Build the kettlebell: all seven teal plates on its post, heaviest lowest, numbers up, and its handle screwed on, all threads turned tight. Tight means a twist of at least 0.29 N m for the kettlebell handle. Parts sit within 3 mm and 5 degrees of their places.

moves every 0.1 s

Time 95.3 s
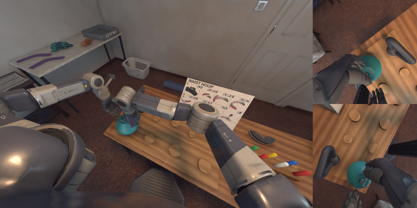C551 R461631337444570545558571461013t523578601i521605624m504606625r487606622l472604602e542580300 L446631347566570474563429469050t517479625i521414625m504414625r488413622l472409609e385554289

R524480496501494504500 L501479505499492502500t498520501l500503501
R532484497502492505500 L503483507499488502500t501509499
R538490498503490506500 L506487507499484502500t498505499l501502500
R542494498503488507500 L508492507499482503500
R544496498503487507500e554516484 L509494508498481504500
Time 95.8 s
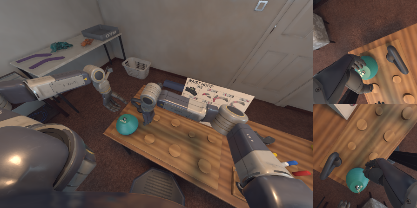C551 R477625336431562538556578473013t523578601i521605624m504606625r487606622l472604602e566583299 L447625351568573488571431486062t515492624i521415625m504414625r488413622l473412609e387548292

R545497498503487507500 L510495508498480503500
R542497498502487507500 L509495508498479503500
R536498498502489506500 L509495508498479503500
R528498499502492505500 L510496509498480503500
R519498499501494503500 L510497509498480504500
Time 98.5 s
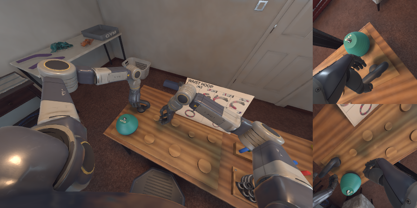C551 R500623335416550521549587491013t523578601i521605624m504606625r487606622l472604602e592590285 L466642376520587545536450579055t515488624i521418625m504418625r488416622l473417609e419554325

L505517509t500496500i500505500m500505500r500505500l500505500
L505518509t500496500i500505500m500505500r500505500l500505500
L504516508501500500500t500496500i500505500m500505500r500505500l500505500
L503512505t500496500i500505500m500505500r500505500l500505500
L502508503t500496500i500505500m500505500r500506500l500505500
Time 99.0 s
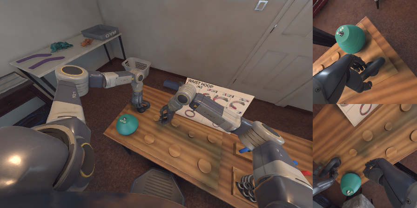C552 R500623335416550521549587491013t523578601i521605624m504606625r487606622l472604602e592590285 L468651380520587546536450579043t515483624i521425625m504425625r488423622l473424609e424560327

L501503501t500496500i500505500m500505500r500506499l500505500
Lt500496500i500505500m500505500r500506499l500505500
L501499499t500496500i500505500m500505500r500506500l500505500
Lt500495500i500505500m500505500l500505500
Lt500495500i500505500m500505500r500504500l500505500
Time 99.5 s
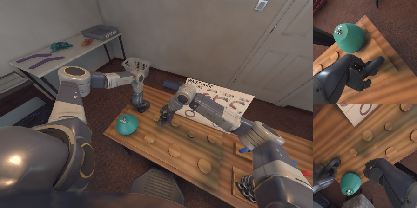C551 R500623335416550521549587491013t523578601i521605624m504606625r487606622l472604602e592590285 L469652381520587546535450579029t515477624i521433625m504433625r488432622l472432609e425561327

Lt500495500i500505500m500505500r500505500l500505500
Lt500495500i500500499m500505500r500505500l500505500
Lt500495500i500499500m500500499r500505500l500505500
Lt500495500m500499500r500499500l500505500
Lt500500499m500501499r500501499
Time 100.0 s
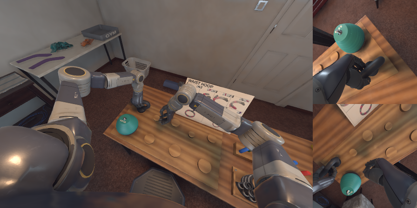C551 R500623335416550521549587491013t523578601i521605624m504606625r487606622l472604602e592590285 L469652381520587546536450579021t515471625i521433626m504435625r488436622l472439609e425561328

Lt501485495i500508498m500506498r500504499l501500500
L500498499t503470487i499516494m500511496r500505498
L500494499t505460480i499522492m501513495r500506498
L500488498i499520492r500507498l500502499
L501480498t504464482i500521492m501514495l500504499
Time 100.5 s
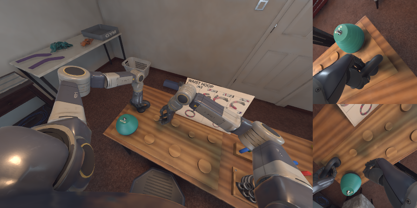C552 R500623335416550521549587491013t523578601i521605624m504606625r487606622l472604602e592590284 L469651381520587545536450579015t517465623i520434625m504436626r487436622l473439609e425561327

L501475498t502467483i500524491m500516494r501508497l500502499
L500472496t502466481i500524491m500514494r501507498
L499478496l500499500
hold
L501494498
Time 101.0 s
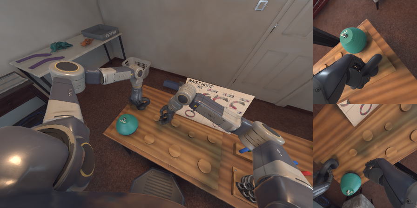C552 R500623335416550521549587491013t523578601i521605624m504606625r487606622l472604602e592590285 L468643381521586546535450579014t519464623i522433625m503436626r487436622l472440609e423556326

hold
hold
hold
hold
L500493496
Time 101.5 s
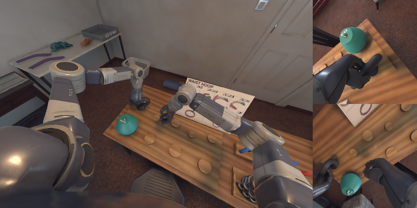C552 R500623335416550521549587491013t523578601i521605624m504606625r487606622l472604602e592590285 L469643381521586546535450579014t519464623i522433625m503436626r487436622l472440609e423556326

hold
hold
L500494497
hold
hold
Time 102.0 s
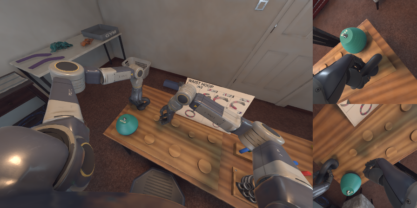C552 R500623335416550521549587491013t523578601i521605624m504606625r487606622l472604602e592590285 L469643380521586546535450579014t519464623i522433625m503436626r487436622l472440609e423556326

Le499505500
Le497511498
Le498512499
L499492495500498500500e496510498
L498484492499495500500
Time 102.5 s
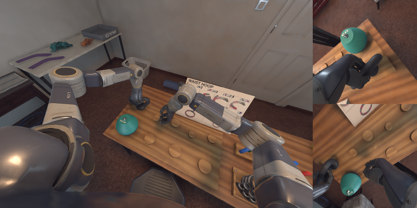C552 R500623335416550521549587491013t523578601i521605624m504606625r487606622l472604602e592590284 L468642380520586546534450579014t519464623i522433625m503436626r487436622l472440609e421560325

L497476488499492501500
L496467485499488502500
L494463482498485502500
L493461478498484501500
L491461476498483501500
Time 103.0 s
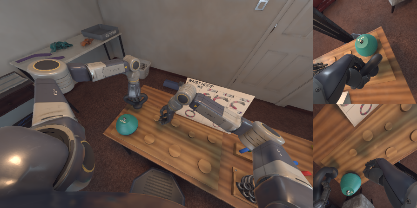C552 R500623335416550521549587491013t523578601i521605624m504606625r487606622l472604602e592590285 L464626372505588547513453587014t519464623i522433626m503436626r487436622l472440609e415552322

L489462474498482501500
L488466472499482500500
L488472470500482500500
L488478468499483500500
L488484468499484500500e479501482
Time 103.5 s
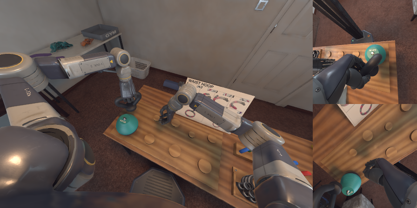C552 R500623335416550521549587491013t523578601i521605624m504606625r487606622l472604602e592590285 L456613357489589545483454587014t519464623i522433625m503436626r487436622l472440609e404542313

L487490469500484500500e480505482
L487495470500485500500e483498481
L488497471499487500500e485495481
L490497474499489500500e487497483
L493496479500491500500e490498486
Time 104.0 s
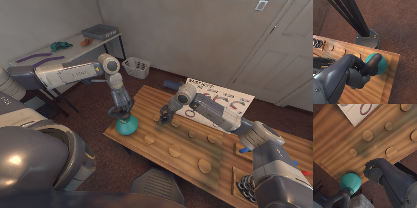C552 R501623335416550521549587491013t523578601i521605624m504606625r487606622l472604602e593590285 L449613343478589541462454580014t519463623i522433625m503436626r487436622l472440609e394543301

L496496485500494500500e494498491
L498496490499496500500e496500495
L500495494e498500498
L501495496e500499500
Le500498500
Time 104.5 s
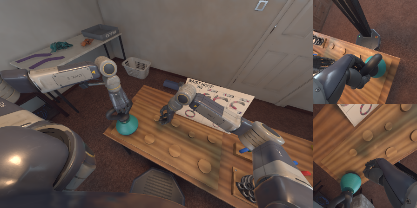C552 R501623335416550521549587491013t523578601i521605624m504606625r487606622l472604602e592591285 L447614340476589539458454578014t519463623i522433626m503436626r487436622l472440609e391543298

hold
hold
L502495497500500499500
L502497498
L502498498499500499500
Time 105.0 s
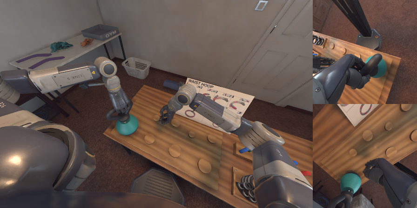C552 R501623335416550521549587491013t523578601i521605624m504606625r487606622l472604602e592591285 L447615340477589539458454578014t519463623i522433626m503436626r487436622l472440609e391544298

L502499497499500499500
L502500497
L502501497
L501501497
L502501497
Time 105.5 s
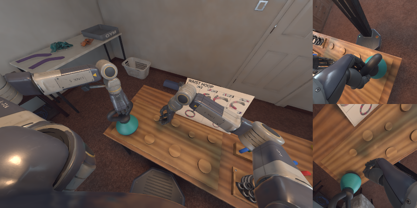C552 R501623335416550521549587491013t523578601i521605624m504606625r487606622l472604602e592590285 L447618340477589539457455579014t519463623i522433626m503436626r487436622l472440609e391545299

L502500497500502499500
L501499497500505499500
L501499497499511500500
L501499497499516500500
L501499497500520500500
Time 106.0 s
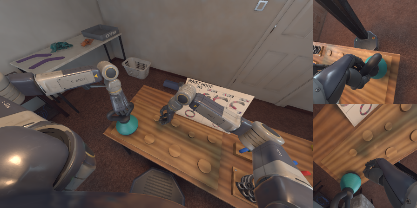C552 R500623335416550521549587491013t523578601i521605624m504606625r487606622l472604602e592591285 L448619340486590542473456585013t519463622i522434625m503437626r487438622l472440609e391546299

L501499497500522500500
L501498497500522500500
L501498497500522500500
L501498498500522500500
L501498498499522500500
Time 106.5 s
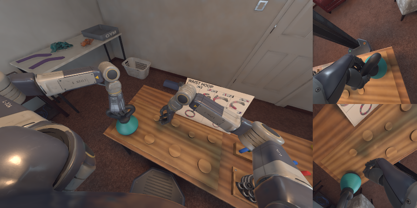C552 R500623335416550521549587491013t523578601i521605624m504606625r487606622l472604602e592591285 L448619340503589545506455589012t520463622i522434625m503437625r487438622l472440609e392546300

L501498497499522500500
L501498498500522500500
L501498498500522500500
L501498498500521500500
L500498498500521501500
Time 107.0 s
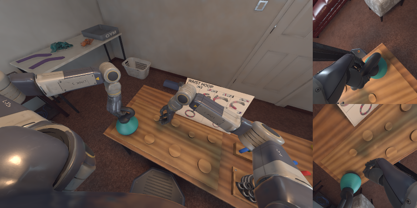C552 R500623335416550521549587491013t523578601i521605624m504606625r487606622l472604602e592591285 L449619340522590538545456577011t520462622i522434625m503438625r487438622l472440609e392546300

L500498498501522501500
L501497498501522500500
L500497498500522500500
L500497498500522500500
L501497498500521500500t499468482i498522492l500501500
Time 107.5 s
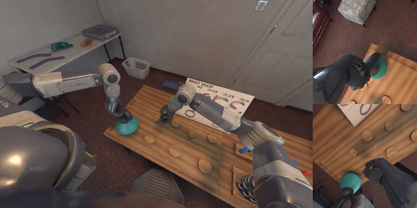C552 R500623335416550521549587491013t523578601i521605624m504606625r487606622l472604602e592591285 L450619340537589526573455552011t520462622i522434625m503438625r487438622l472440609e391545299

L501497498500520500500
L501497498500520500500
L501497498500515501500
L501497498501510501500
L500497498501505500500
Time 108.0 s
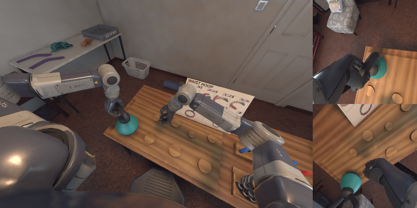C552 R500623335416550521549587491013t523578601i521605624m504606625r487606622l472604602e592591285 L450619340542589515585455529010t520461622i520434625m503438625r487439622l472441609e391544298

L500497498
Lt498469483r501506498
hold
L500495498500500500500
hold
L500495498
hold
L500494498500500500500
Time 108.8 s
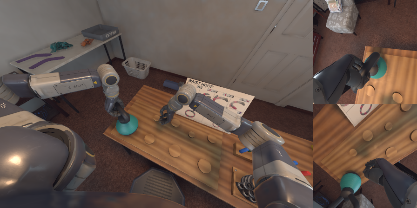C552 R500623335416550521549587491013t523578601i521605624m504606625r487606622l472604602e592590285 L450619339543589515584455529011t520461622i520434625m503438625r488438622l472441609e390545298

hold
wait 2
Lt499471485
L501499498t498485494i501511497m501506498r500503499
Lt500501500i500500501m500499500r500499500
Lt500502500i500498500m500498500r500498500l500498500
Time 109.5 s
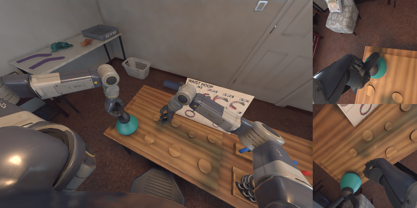C551 R501623335416550521549587491013t523578601i521605624m504606625r487606622l472604602e592591285 L450619340543589515584455529014t520463622i520432626m503436626r487437622l472441609e390545298

Lt500502500i499497500m500497500r500497500l500497500
Lt499503500i500497500m500496500r500496500l500495500
Lt498512501i500492500m500490499r500489500l500489501
Lt497518502i501486499m500487499r500486500l499487501
Lt496516502i501490500m500490500l500487500
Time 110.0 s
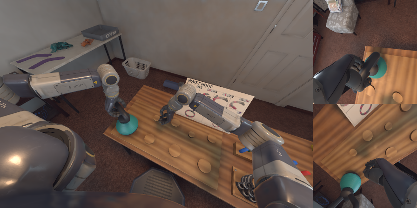C551 R500623335416550521549587491013t523578601i521605624m504606625r487606622l472604602e592591285 L450619340543589515584455529039t518477623i520420625m503424625r487424622l472428610e390545298

Lt497510501i501497500l500490500
Li501504500m501499500
L499497498t499502500l500497500
L497493497500500501500
L495487496
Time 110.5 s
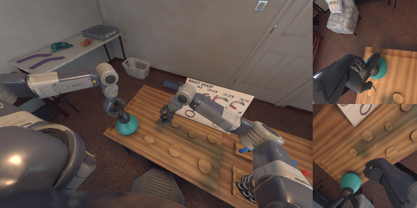C551 R500623335416550521549587491013t523578601i521605624m504606625r487606622l472604602e592591285 L449618339542589515585455529046t516484624i521422625m504422625r487421622l472420609e390544297

L494481497
L495477499501500499500e495495490
L497476501501500498500e495501492
L500476503500500497500e497502496
L504477506501501497500e500502501
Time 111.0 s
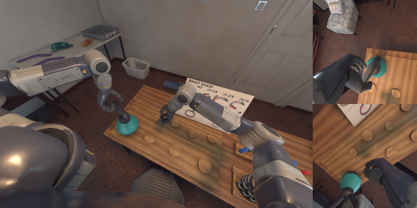C551 R500623335416550521549587491013t523578601i521605624m504606625r487606622l472604602e592590286 L447606340545588515584453528047t515484624i521422625m504422625r487421622l472420609e388542293

L505482506501500497500
L504487504
L502492502500500499500
hold
hold
hold
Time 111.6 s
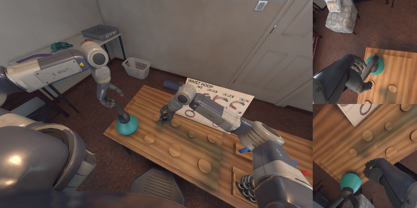C551 R500623335416550521549587491013t523578601i521605624m504606625r487606622l472604602e592591286 L449600343547587516582450528047t515484624i521422625m504422625r487421622l472420609e388541293

L501499498
hold
L501500499
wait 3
Lt506498501i500495500m500499500
Lt530483498i501479499m500488502r500495500l500499500
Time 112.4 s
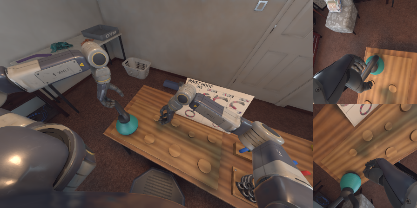C551 R500623335416550521549587491013t523578601i521605624m504606625r487606622l472604602e592591285 L449600343547587516582450528047t516484624i521422625m504422625r487421622l472420609e388541293

Lt550460485i503459491m500465501r498475499l497490498
Lt547440468i504449480m500437485r497456492l493477492
Lt519433455i504460478m500443480r496449483l490468484
Lt494448462i502479485m500466481r497464482l492472483
Lt486470477i501491492l495483487
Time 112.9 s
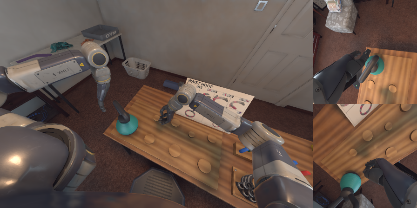C551 R500623335416550521549587491013t523578601i521605624m504606625r487606622l472604602e592591285 L449600343547587516582450528035t568409583i526364604m504354610r483367609l463388596e388541293

Lt491489492i501496497m500496496r499491492l498492493
Lt495502505i502505505m500525515r500507505l499498498
Lt492511514i503515512m501581512r503557517l502525513
Lt483518517i502523517m501606473r507598491l512568507
Lt479517513i501521513m501579444r507588451l516579474
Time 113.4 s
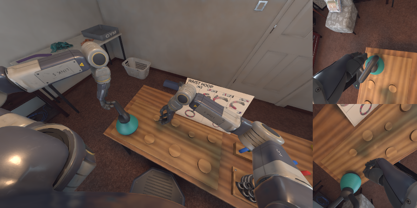C551 R500623335416550521549587491013t523578601i521605624m504606625r487606622l472604602e592591285 L449600343547587516582450528000t547412591i529378615m505448606r487439612l470427604e388541293

Lt483512506r505546439l511554454
Lt489504501i500509504l506517460
Lt496503500m500500493l503500482
Lt499503500m500499495l502500494
L501504499t500503501l501500497
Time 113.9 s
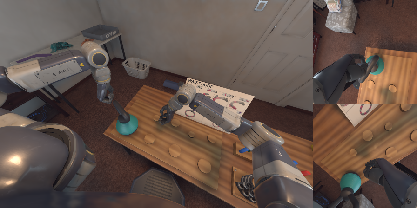C551 R500623335416550521549587491013t523578601i521605624m504606625r487606622l472604602e592591286 L449600343547587516582450528000t533420593i529390621m505460565r490463559l478463555e388541293

L501513499t501502501
L501518499t499501501
L501519499
L501516502
L503510506
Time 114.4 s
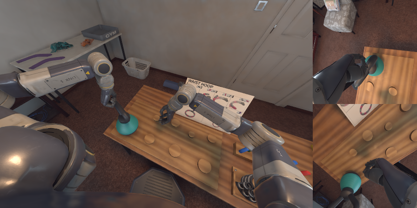C551 R500623335416550521549587491013t523578601i521605624m504606625r487606622l472604602e592591286 L449610344548587516582450528000t532422595i529390622m505460564r490463559l478463555e388546295

L506505511
L511501516
L518499517
L526499517
L535499510i501503501
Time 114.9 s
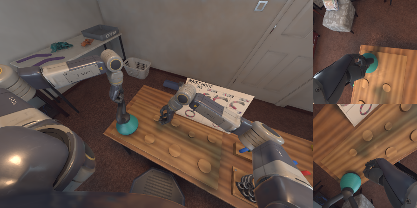C551 R501623335416550521549587491013t523578601i521605624m504606625r487606622l472604602e592591285 L459611353547587516582450528000t532422595i529388621m505460564r490463559l478463555e395547305

L542499499
L541499485i500504501
L534499471
L520499461i499503501
L505499455
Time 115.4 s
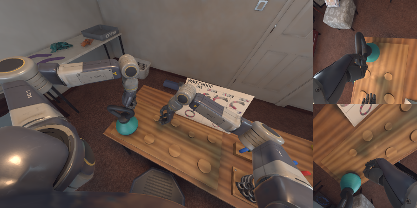C552 R500623335416550521549587491013t523578601i521605624m504606625r487606622l472604602e592590285 L475611340547587516582450527000t532422595i530392622m505460564r490463559l478463555e403546314

L489500457e483502484
L475500464i498500500e473503473
L464500477e469503464
L457500491i499498500
L458500508
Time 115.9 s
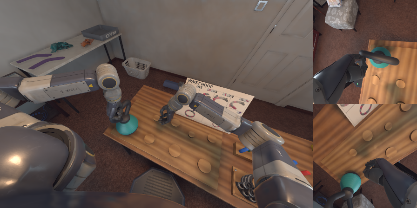C551 R500623335416550521549587491013t523578601i521605624m504606625r487606622l472604602e592591286 L460611327548586516582450528000t532422595i528394622m505460564r490463559l478463555e389546297

L464500523i500497499
L477500535
L491500542i501497499
L508499542i502497499
L524499536
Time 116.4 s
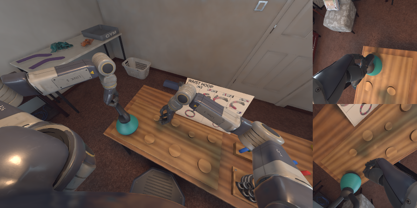C551 R501623336416550521549587491013t523578601i521605624m504606625r487606622l472604602e592591285 L452611348548587515582450528000t532422595i528388621m505460564r490463559l478463555e390547298

L536499524
L543499510i501501500
L543499493
L539499477i500503501
L528499465i500504501
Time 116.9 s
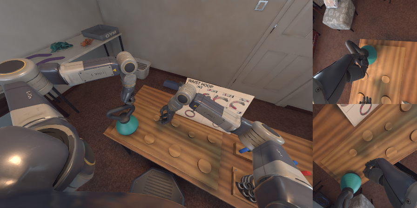C552 R500623335416550521549587491013t523578601i521605624m504606625r487606622l472604602e592590285 L473611347547587516582450528000t532422595i530388620m505460564r490463559l478463555e403547313

L514499457i499504502
L497499456i499503501e487503489
L481500459
L469500470i498500500
L460500483500500500500
